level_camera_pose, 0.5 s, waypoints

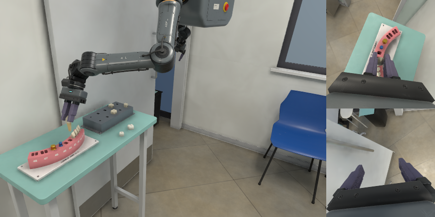R 98 364 1714, -26 84 48, 93 35 -10, 94. L -364 454 833, -17 85 -51, -95 1 33, 20. Base. Camera 618, 2 42 91, 100 -6 0
R525591679474584548593535490094 L409614458483585449405501533020 B500500500

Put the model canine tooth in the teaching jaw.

L409616456482584449405500532000
